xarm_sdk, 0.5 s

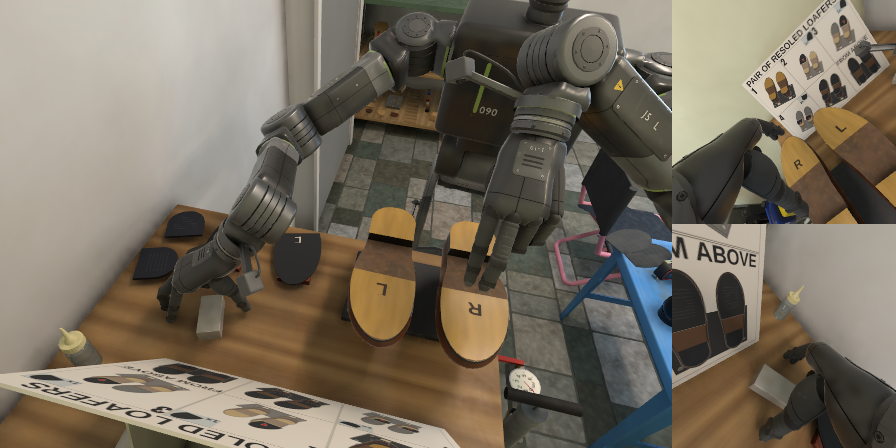R 638 -388 24, 0 0 -100, 48 -88 0, 96, tips 15 -12 123, 24 106 124, 6 106 126, -9 40 66, -22 39 59. L 530 -20 231, 0 0 -100, -100 0 0, 96, tips 15 12 123, 23 -106 124, 6 -106 125, -10 -40 66, -21 -39 60. Base. Camera 907 -87 578, -68 -23 -70, -36 93 4
right.set_servo_cartesian([638.4, -388.1, 24.3, 179.8, -0.1, 28.9])
right.set_gripper_position(850)
right.move_thumb(15.2, -12.0, 122.9)
right.move_index(23.8, 105.9, 124.2)
right.move_middle(5.9, 106.4, 125.6)
right.move_ring(-9.5, 39.9, 65.9)
right.move_little(-21.5, 39.2, 59.2)
left.set_servo_cartesian([530.1, -20.0, 230.6, 179.9, 0.1, -90.0])
left.set_gripper_position(850)
left.move_thumb(15.1, 12.3, 123.0)
left.move_index(23.2, -105.5, 124.3)
left.move_middle(5.9, -106.2, 125.3)
left.move_ring(-9.7, -39.6, 66.4)
left.move_little(-21.4, -38.7, 60.2)
base.move(0.0, 0.0, 0.0)

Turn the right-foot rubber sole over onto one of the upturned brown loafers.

right.set_servo_cartesian([608.3, -399.5, 55.9, 179.9, 0.0, 22.3])
right.move_thumb(15.2, -12.1, 122.8)
right.move_index(23.9, 105.4, 124.2)
right.move_middle(5.8, 106.7, 125.5)
right.move_ring(-9.5, 39.8, 65.9)
right.move_little(-21.3, 39.2, 59.1)
left.set_servo_cartesian([530.0, -20.1, 230.7, 179.9, 0.1, -90.0])
left.move_thumb(15.0, 11.9, 123.1)
left.move_index(23.1, -105.7, 124.2)
left.move_middle(6.0, -106.2, 125.3)
left.move_ring(-9.7, -39.7, 66.4)
left.move_little(-21.2, -38.6, 60.8)
base.move(-0.1, 0.1, 0.0)
